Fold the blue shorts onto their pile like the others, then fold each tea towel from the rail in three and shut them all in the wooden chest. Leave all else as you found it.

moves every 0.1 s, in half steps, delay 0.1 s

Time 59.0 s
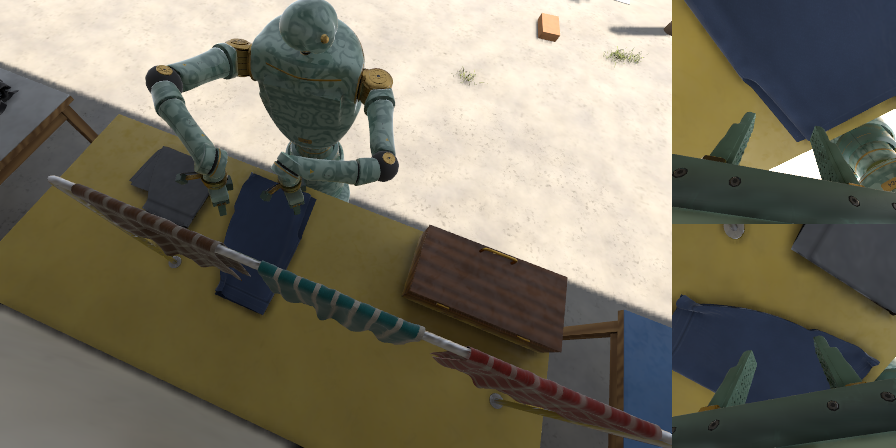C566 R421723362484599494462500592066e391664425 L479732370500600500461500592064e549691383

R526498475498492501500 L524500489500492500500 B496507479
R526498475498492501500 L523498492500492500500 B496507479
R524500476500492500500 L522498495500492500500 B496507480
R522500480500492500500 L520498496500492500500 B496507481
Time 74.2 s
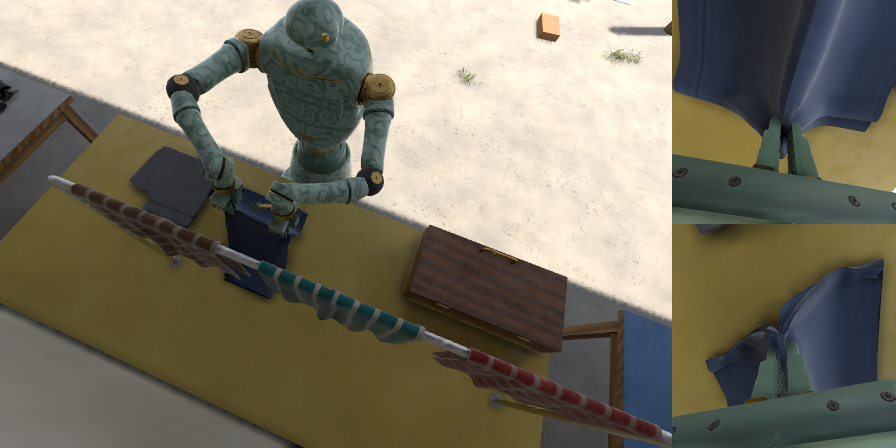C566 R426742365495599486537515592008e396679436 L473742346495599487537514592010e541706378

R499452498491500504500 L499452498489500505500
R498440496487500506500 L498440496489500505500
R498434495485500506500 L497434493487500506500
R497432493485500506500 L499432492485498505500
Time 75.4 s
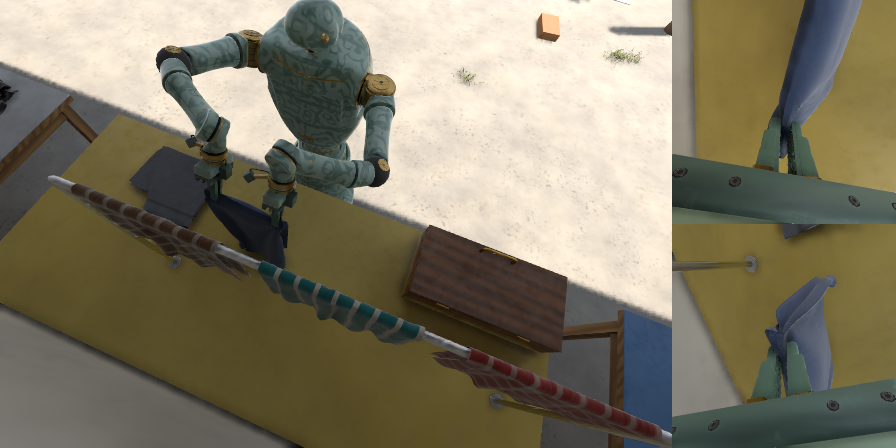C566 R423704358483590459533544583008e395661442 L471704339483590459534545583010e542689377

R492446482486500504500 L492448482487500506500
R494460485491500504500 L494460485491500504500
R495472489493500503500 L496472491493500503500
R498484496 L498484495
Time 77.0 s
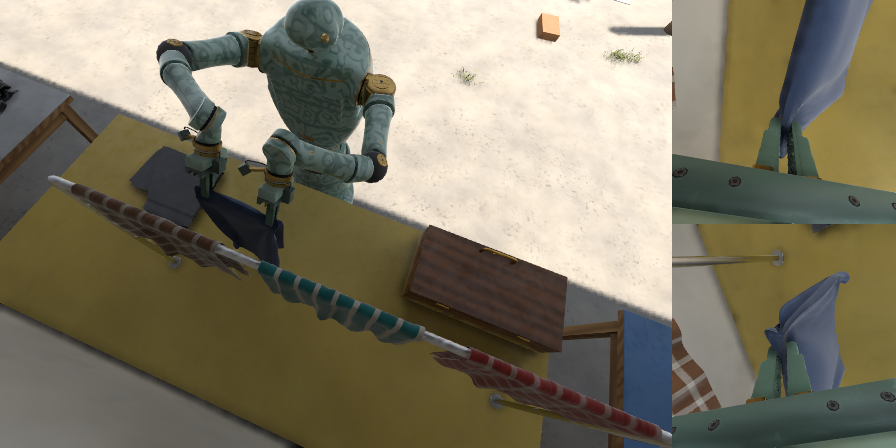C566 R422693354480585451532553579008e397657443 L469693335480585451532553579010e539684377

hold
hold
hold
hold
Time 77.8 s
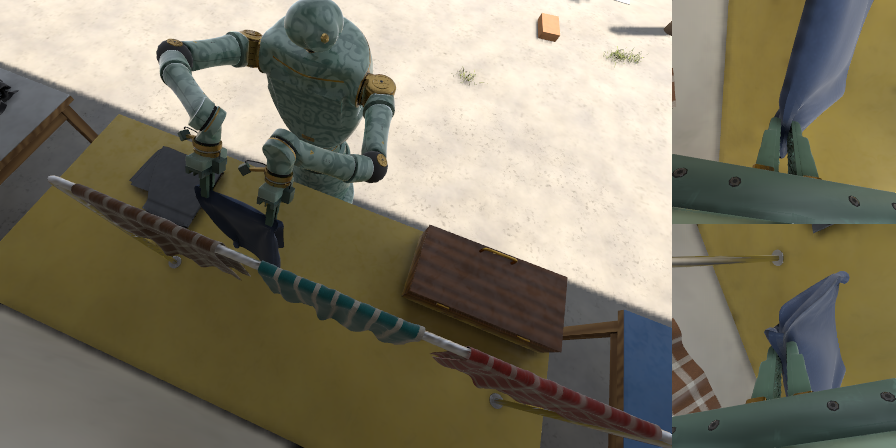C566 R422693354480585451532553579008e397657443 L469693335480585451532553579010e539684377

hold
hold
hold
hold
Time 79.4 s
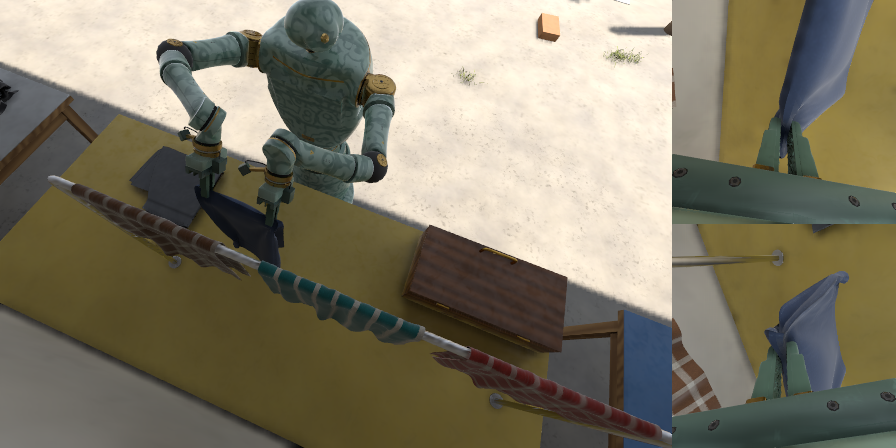C566 R422693354480585451532553579008e397657443 L469693335480585451532553579010e539684377

hold
hold
hold
hold
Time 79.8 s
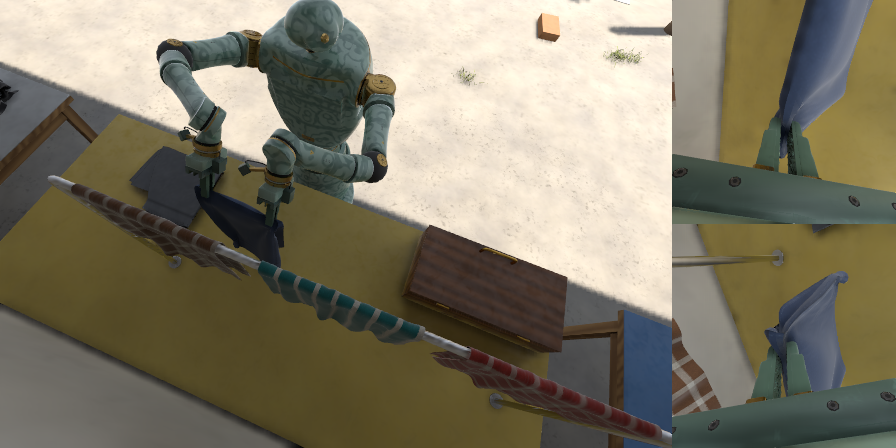C566 R422693354480585451532553579008e397657443 L469693335480585451532553579010e539684377

hold
hold
B500498500
B500492500
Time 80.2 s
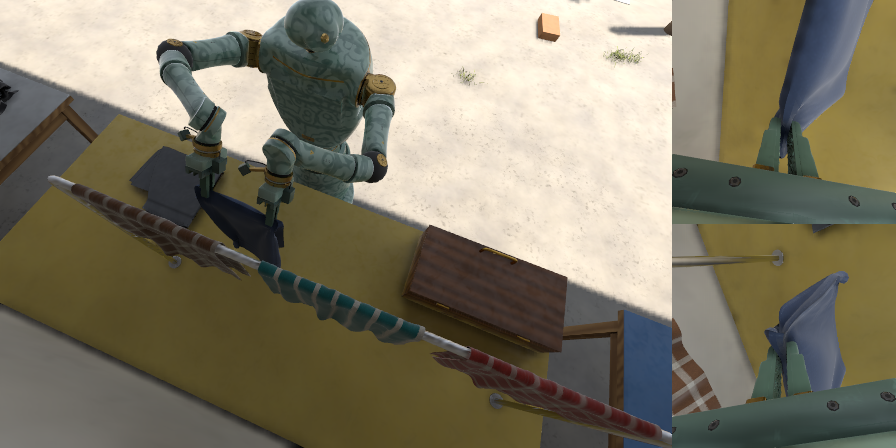C566 R422693354480585451532553579008e397657443 L469693335480585451532553579010e539684377

B499483500
B498473500
B498464500
B498457501
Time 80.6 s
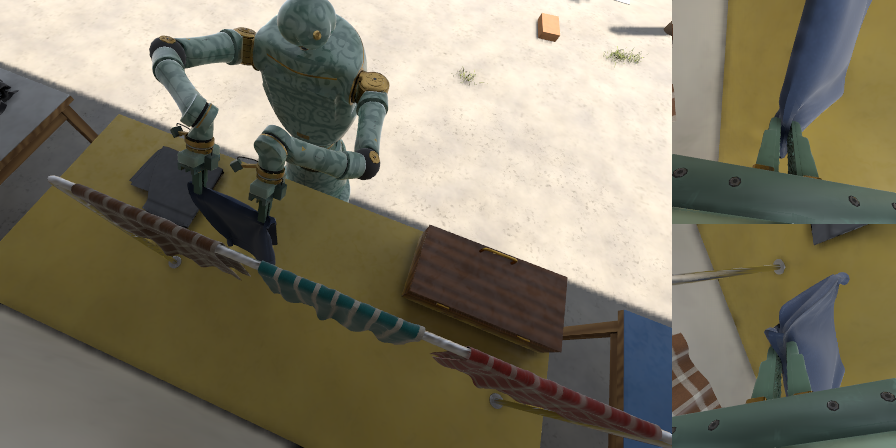C566 R414693357480585451532553579008e392657445 L462693338480585451532553579010e534684380

B498450501
B498444501
B497439500
B497436500
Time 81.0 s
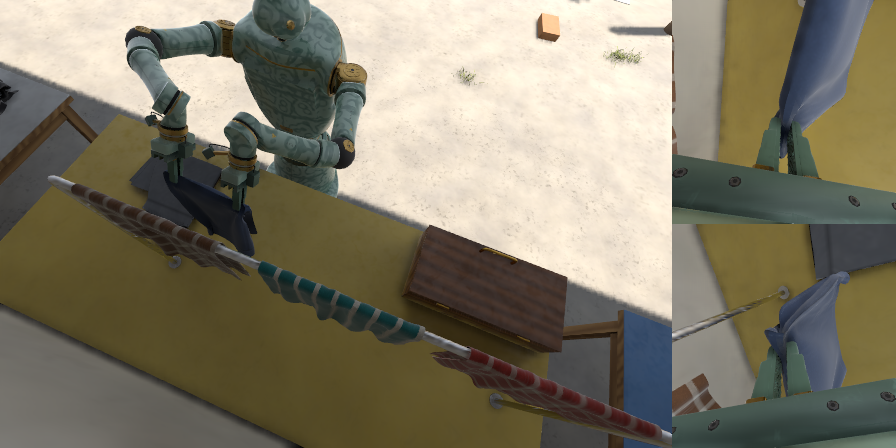C566 R395693366480585451531553579008e373657454 L442693347480585451531553579010e516684388

B497434500
B497434501
B497435501
B497436501
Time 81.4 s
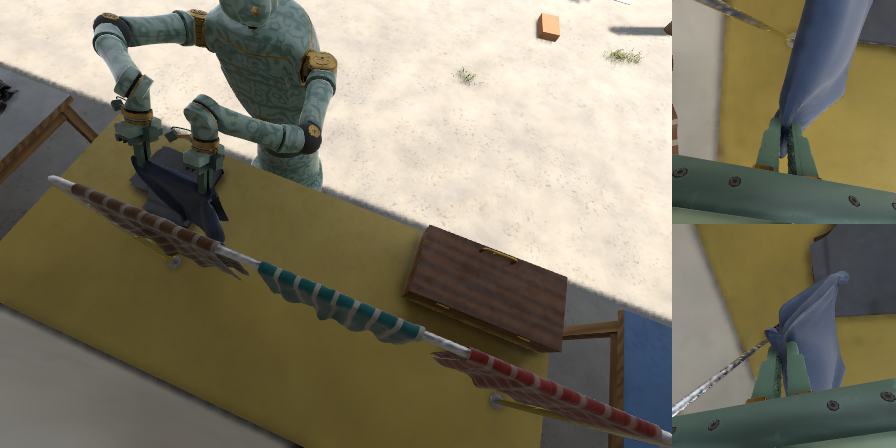C566 R370693377481585451531553579008e349657465 L417693359480585451531553579010e491684400

B497441500
B497445500
B497451500
B498458501
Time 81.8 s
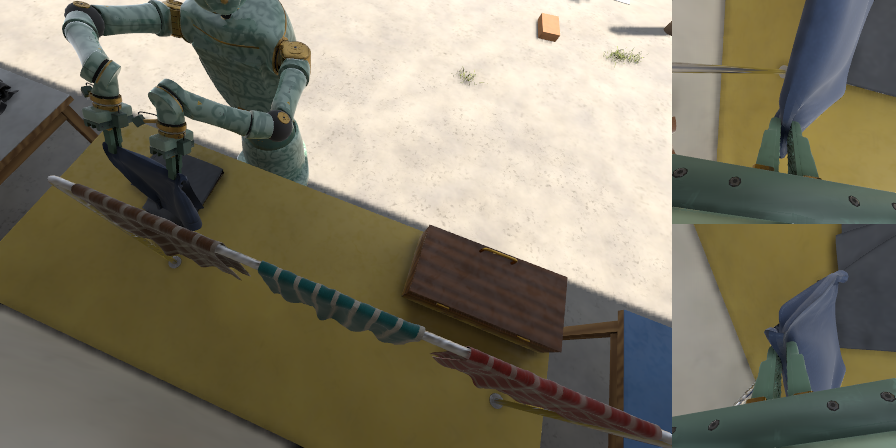C566 R348693388481585451531553579008e326657476 L395693369480585451531553579010e468684411

B499466501
B499475500
B499484500
hold
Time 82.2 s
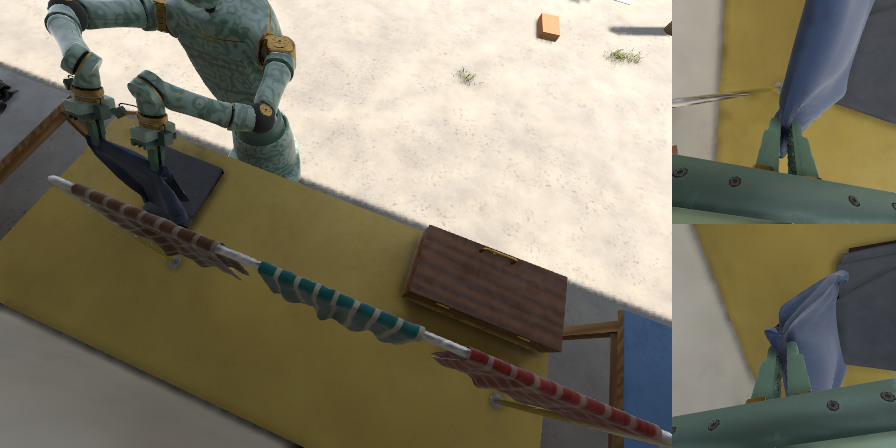C566 R336693393481585451531553579008e313657482 L383693374480585451531553579010e455684417

hold
hold
hold
hold
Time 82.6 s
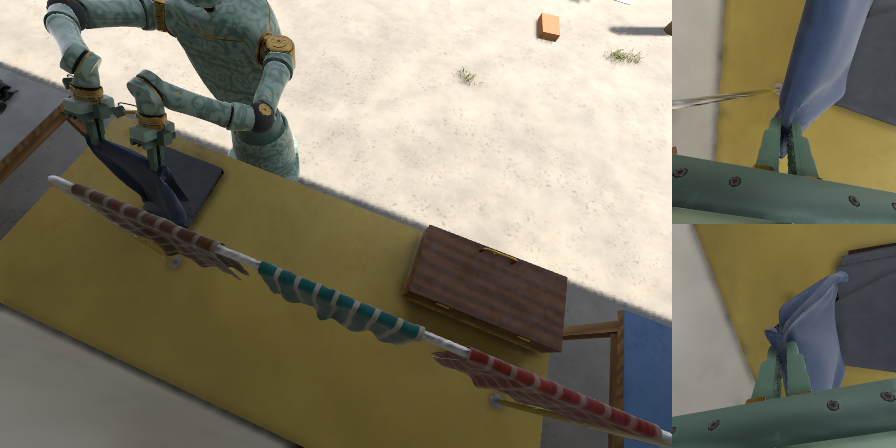C566 R336693393481585451531553579008e311657482 L384693375480585451531553579010e454684418

hold
hold
hold
R501498502
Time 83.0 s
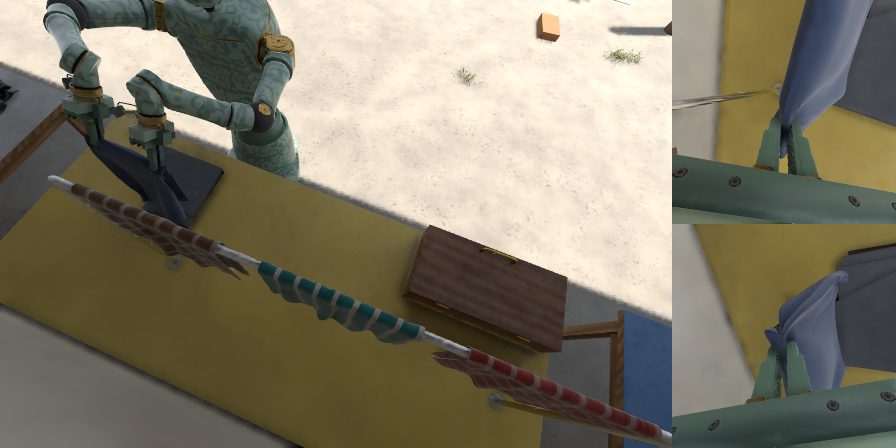C566 R336693393481585451531553579008e311657482 L383693375480585451531553579010e454684418

hold
hold
hold
hold
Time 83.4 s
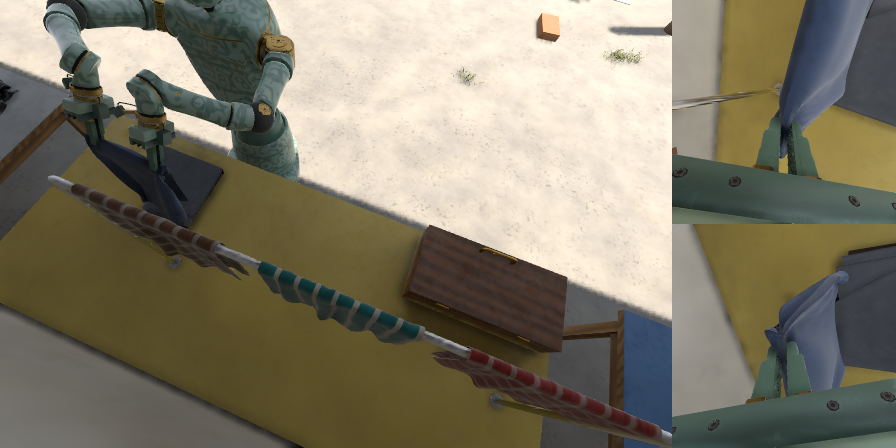C566 R336693393481585451531553579008e311657482 L383693375480585451531553579010e454684418

hold
hold
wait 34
R497498497 L496498495
R489498490498500501500 L491498489498500501500
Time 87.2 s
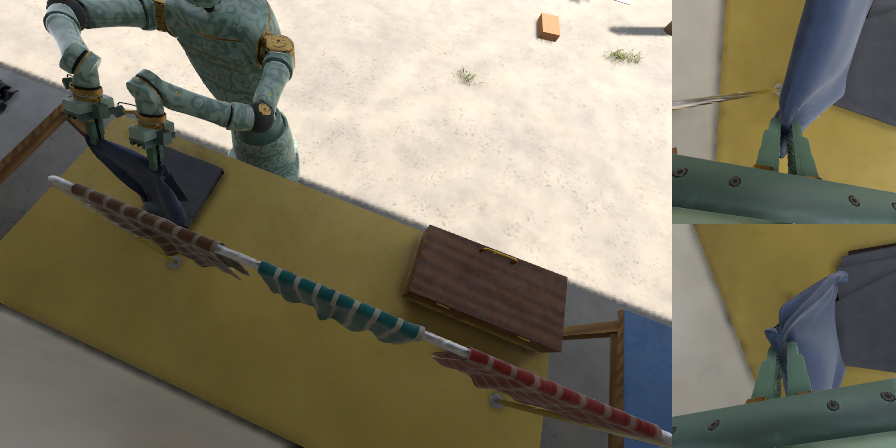C566 R336693393481585451531553579008e311657482 L383693375480585451531553579010e454684418

R481498482496500502500 L483498481496500502500
R476498476495500502500 L478500475
R474500470495500502500 L473500468494500501500
R473502464495502502500 L473500464492500501500
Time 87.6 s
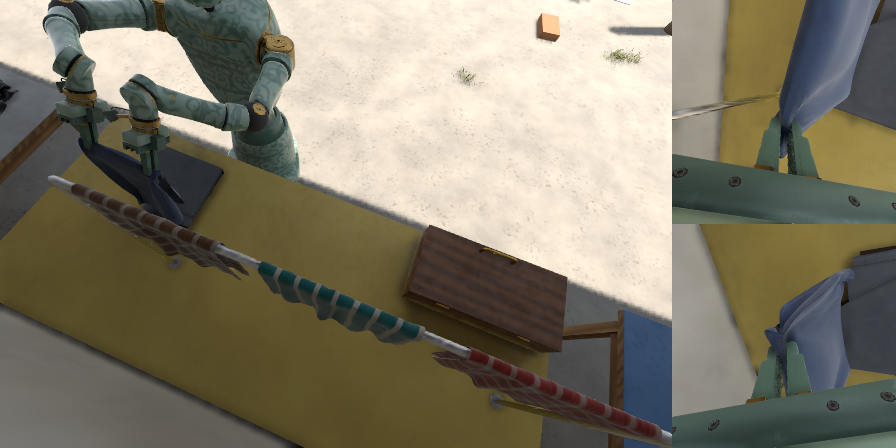C566 R332693389480584449531555578008e312658481 L379693370480584450531554578010e449685418

R476504460495502502500 L476502460493500503500
R479504457493500503500 L479506457493500503500
R481510456493500503500 L482512453493500503500
R483518457493500503500 L482518455490500502500
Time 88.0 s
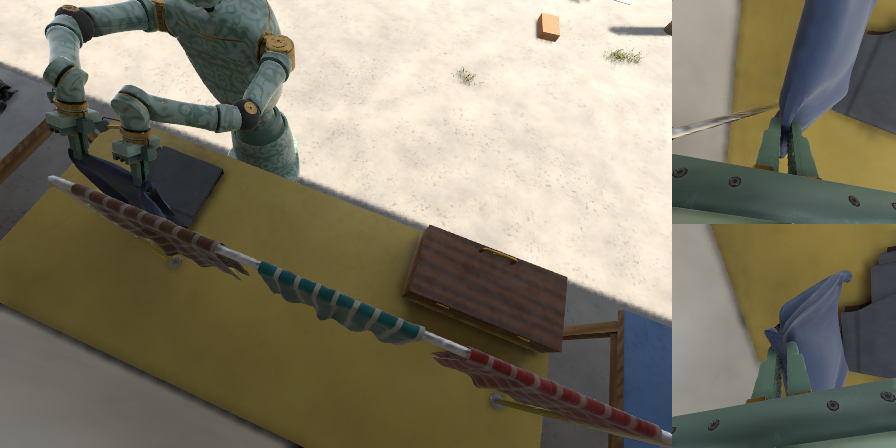C566 R327695380478582446530558576008e315661478 L374695361478582446530558576010e443685420

R489524470493500503500 L489524470491500504500
R494528487493500503500 L495528489493500503500
R502532510 L504532509
R509536525496500500500 L509536525496500502500
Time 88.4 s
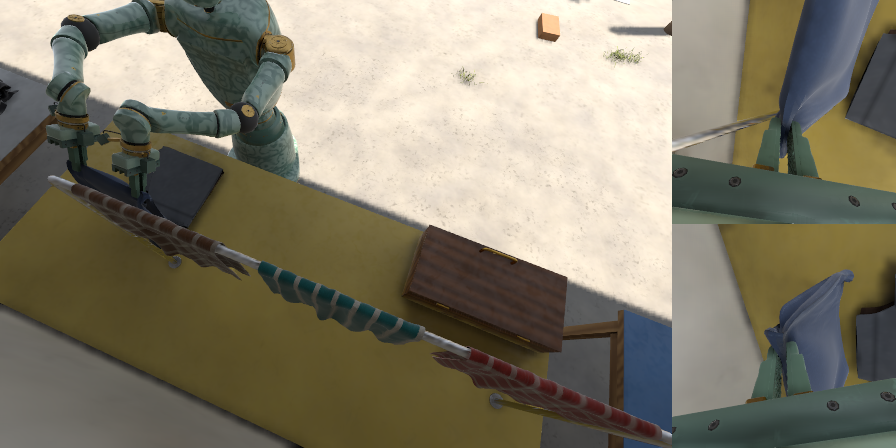C566 R325700375477579443529561573008e317666475 L372700356477579443529562573010e441688420

R513538534 L514540531
R514538536498500501500 L515538533
R513536534 L515536533500500500500
R512534532 L513534534
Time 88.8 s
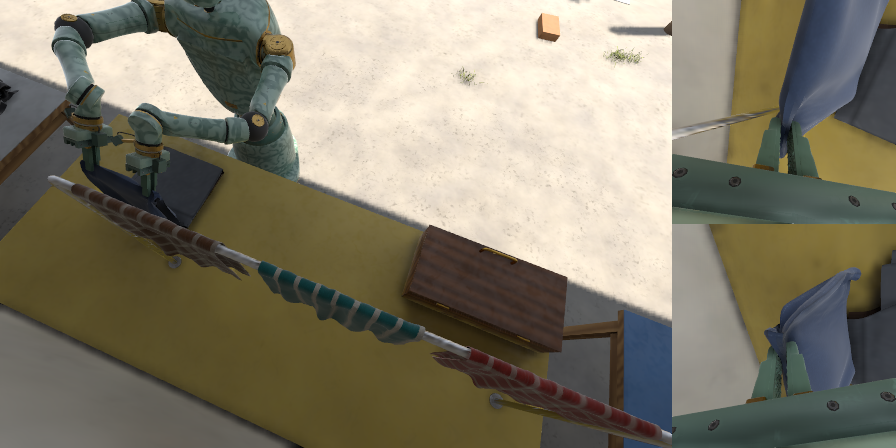C566 R327709381477577441529563572008e310668478 L374709362476577441529563572010e448696419

R513532534 L515532533
R514532536498500501500 L515532533500500500500
R514532536 L513532534
R515530535 L514532536498500501500
